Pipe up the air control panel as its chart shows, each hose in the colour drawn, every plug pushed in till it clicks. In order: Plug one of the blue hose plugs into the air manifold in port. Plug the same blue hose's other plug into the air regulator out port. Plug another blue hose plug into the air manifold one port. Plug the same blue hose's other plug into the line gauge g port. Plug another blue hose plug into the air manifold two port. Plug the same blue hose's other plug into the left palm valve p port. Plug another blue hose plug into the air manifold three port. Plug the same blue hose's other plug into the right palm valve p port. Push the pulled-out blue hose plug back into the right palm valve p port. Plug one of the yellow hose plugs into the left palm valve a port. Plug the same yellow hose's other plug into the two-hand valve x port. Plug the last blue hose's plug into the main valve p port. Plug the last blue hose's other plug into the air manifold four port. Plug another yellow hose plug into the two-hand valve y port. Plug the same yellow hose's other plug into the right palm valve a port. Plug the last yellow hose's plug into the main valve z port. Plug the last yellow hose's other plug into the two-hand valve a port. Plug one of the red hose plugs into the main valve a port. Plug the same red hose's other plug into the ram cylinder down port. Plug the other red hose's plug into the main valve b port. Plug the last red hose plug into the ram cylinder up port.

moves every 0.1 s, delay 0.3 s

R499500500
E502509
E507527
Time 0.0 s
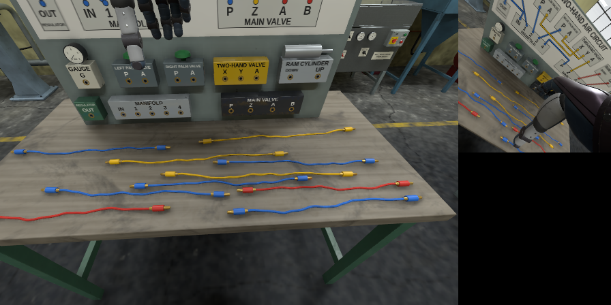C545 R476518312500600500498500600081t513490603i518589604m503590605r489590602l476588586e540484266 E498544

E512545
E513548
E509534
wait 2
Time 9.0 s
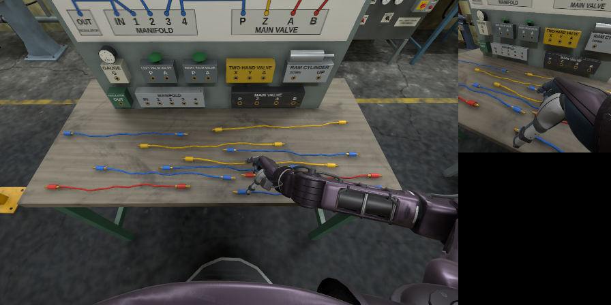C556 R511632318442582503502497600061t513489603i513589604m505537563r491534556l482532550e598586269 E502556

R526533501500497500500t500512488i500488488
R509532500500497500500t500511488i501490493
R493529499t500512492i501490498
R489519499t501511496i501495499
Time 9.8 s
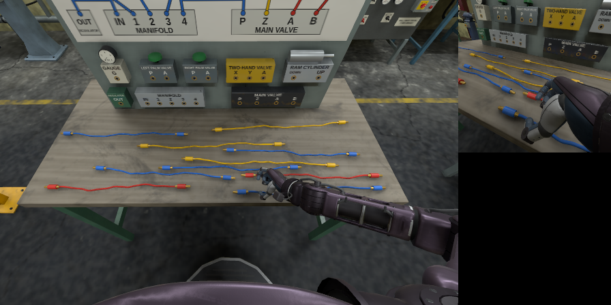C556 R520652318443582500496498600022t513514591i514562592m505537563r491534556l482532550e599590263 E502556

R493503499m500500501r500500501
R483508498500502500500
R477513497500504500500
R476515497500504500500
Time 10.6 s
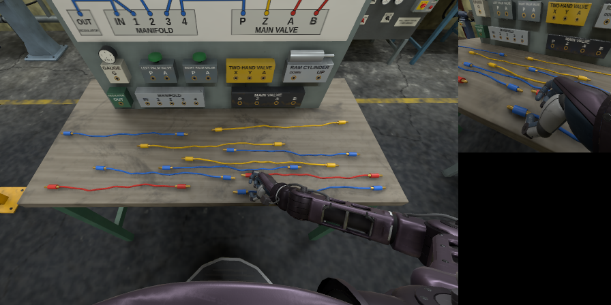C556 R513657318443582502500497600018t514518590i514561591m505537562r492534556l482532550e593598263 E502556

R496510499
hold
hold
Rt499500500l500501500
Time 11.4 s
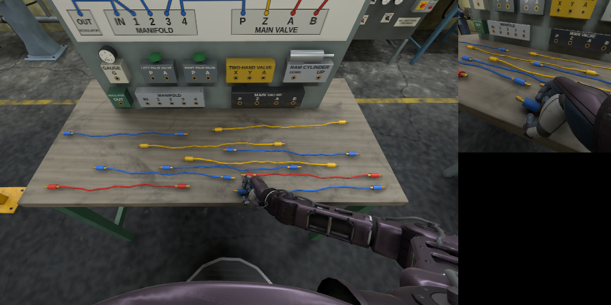C556 R508663318444582504503497600018t514518590i514561591m505537561r492534555l482533550e588603264 E502556

Ri501495500
Ri500495500
Rt500501500i500495500
R499500500t500502500i500495500
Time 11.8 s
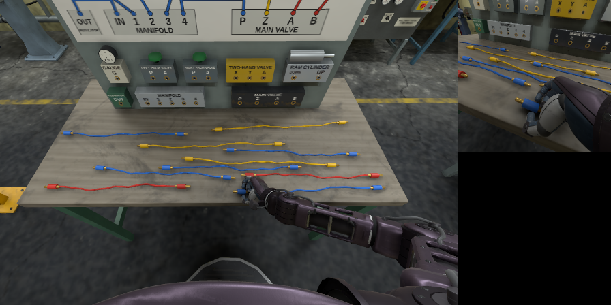C556 R508662318444582504503497600012t514522590i515557591m505537562r492534555l482533550e588603264 E502556

Rt500503500i500495500
Rt500504500i500495500
Rt501504498i501495498l500500499
Rt502514492i503486491m500500498r500500498l500500498
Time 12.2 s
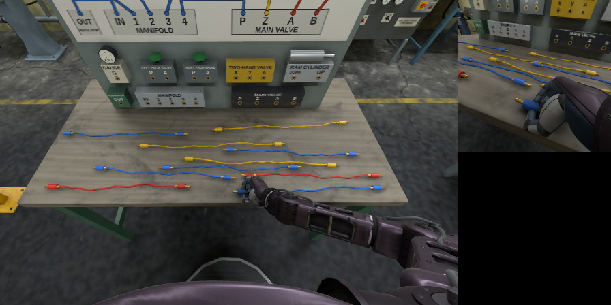C556 R508662318443582504503497600007t514524590i515551592m505537562r492534555l482533550e588603264 E502556

Rt503523486i505479484m500500497
Rt503524485i505478483r500500497l501500498
Rm500500497l501500498
Rt503524485r500500498
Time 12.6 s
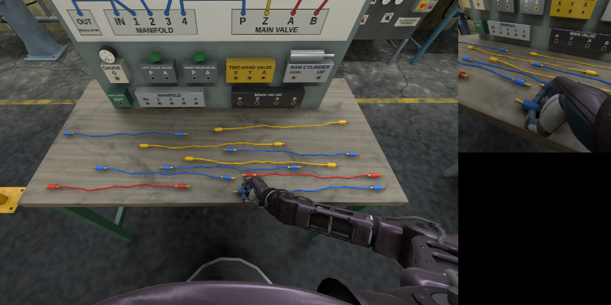C556 R508662318443582504503497600004t515526590i515549592m505537562r492534555l482533549e588603264 E502556

Ri505478483m500500497r500500498l500500498
Rt503521488i504480487r500500498
Rt503518490i504482489m500500497r500500498l500500498
Rr500500498
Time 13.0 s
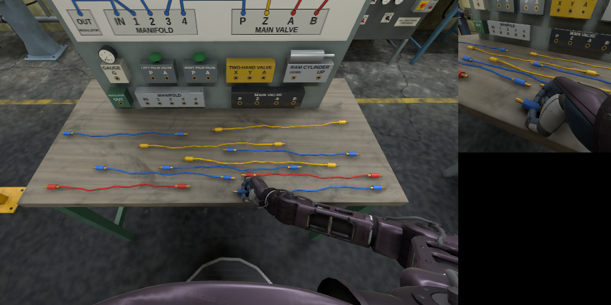C556 R508662318443582504503497600003t514527590i515549591m505537558r492534552l483533547e588603264 E502556

R499497500m500500498r500500498l500501498
R498483500499499502500
R496467500497499503500
R488457500495497506500m500501499r500501499l500501499
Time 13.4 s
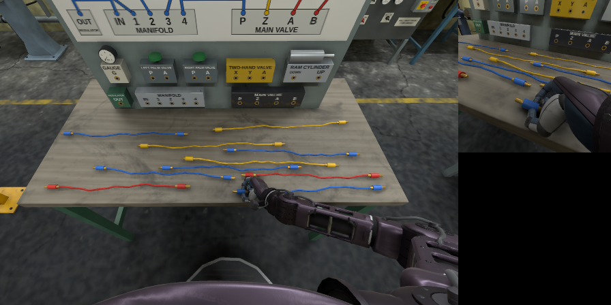C556 R508662318443582504503497600003t515527590i515549592m505537555r492534550l482533545e588603264 E502556

R478454501492496509500t502520489i504481487
R471453501490494511500t503522487i505479485e500478528
R468454501489494512500t503524484i505477482r500501499e497477531
R467453502489494512500t504525483i506476481
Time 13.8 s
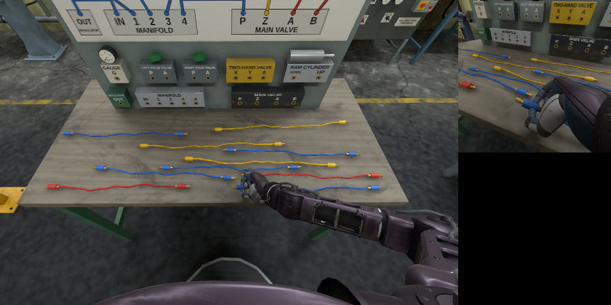C556 R506652318440580500501501600003t515527590i515549592m505537553r492534548l482534543e591598267 E502556

R467453501488494513500
R466453501489493513500r499501499
R467454501489493513500
R466453501489494512500
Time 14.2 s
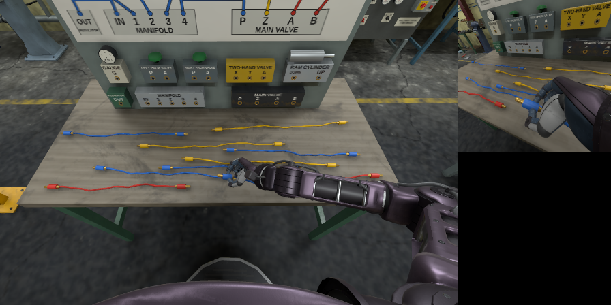C556 R494633318429568484492515599003t514527590i515549592m505538553r492535547l482535543e590590278 E502556

R467452501488494512500
R468452501488494513500e483477525
R469452501489494513500
R470452500489494512500
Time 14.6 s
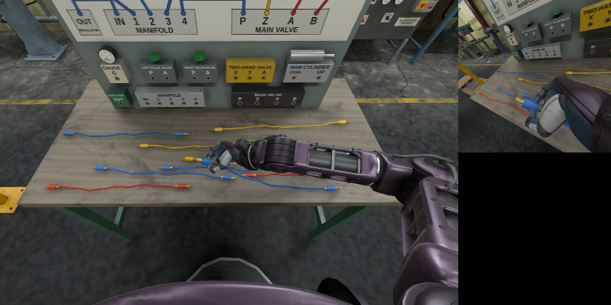C556 R481614318420551468480527594003t514528590i515549592m505538553r491536547l482535543e585583289 E502556

R470451500489494512500
R471451500489494513500
R472450500489494513500
R473450500489494513500
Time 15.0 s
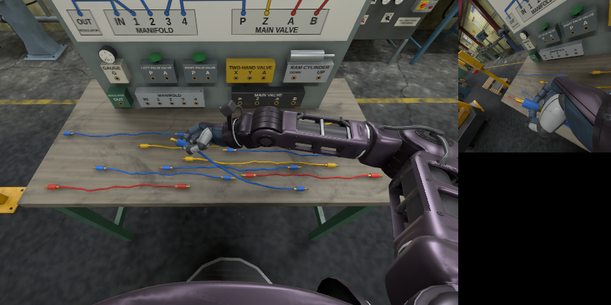C556 R469594318416531455467537587003t514528590i515549592m505538553r491536547l482535543e578574298 E502556

R473449500488494513500
R473449500488494513500
R473450499489494512500
R473450499489494513500e466496511
